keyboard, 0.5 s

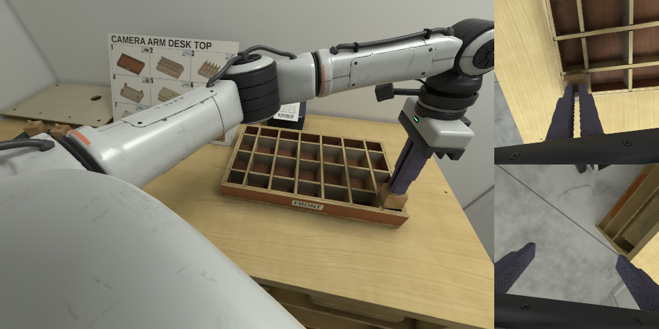R 451 302 -125, 0 100 0, -28 0 96, 128. L 316 355 284, 6 99 -11, 21 10 97, 8. Base. Head 41 46. Camera 463, 0 72 69, 100 0 0

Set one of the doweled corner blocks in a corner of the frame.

L> d4 f8 s5 i5 j3 x8
